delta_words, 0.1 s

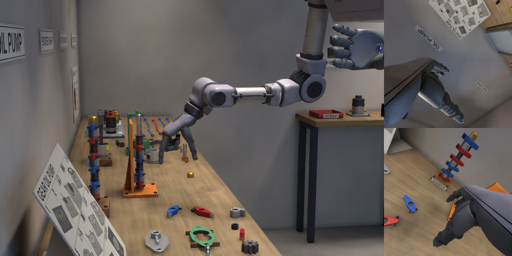R -45 362 1651, 6 100 0, -99 6 -12, 63, tips 15 -7 124, 25 99 126, 5 43 74, -11 40 66, -27 38 59. L 318 31 997, -19 -12 -97, 98 -6 -18, 96, tips 15 12 123, 26 -105 124, 5 -106 125, -16 -106 122, -40 -102 103. Base. Camera 504, 0 16 99, 100 0 0

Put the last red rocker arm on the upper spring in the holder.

R right 7 down 10 near 17 tipaway 1 ccw 14 tipright 1 close 1t500500500i500500500m500500500r500500500l500500500 L right 0 B500500500
